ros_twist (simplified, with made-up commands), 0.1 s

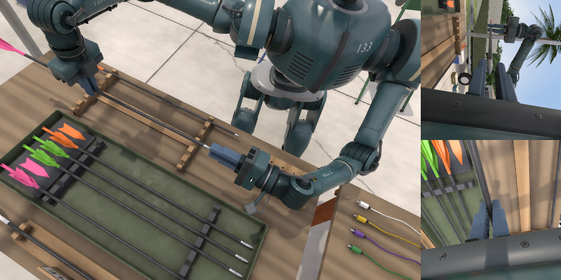R 292 -605 1018, 0 1 -100, -95 30 0, 7. L 405 -249 1021, -30 -95 0, -12 4 99, 15. Base. Camera 664 -260 1517, -50 -1 -87, -17 98 9

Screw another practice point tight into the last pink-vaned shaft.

right_twist: {linear: {x: 0.000, y: 0.000, z: 0.000}, angular: {x: 0.00, y: 0.00, z: 0.00}}
right_gripper: {position: 0.000}
left_twist: {linear: {x: -0.001, y: -0.002, z: -0.003}, angular: {x: 0.69, y: 2.06, z: 0.00}}
left_gripper: {position: 0.015}
cmd_vel: {linear: {x: 0.000, y: 0.000}, angular: {z: 0.00}}
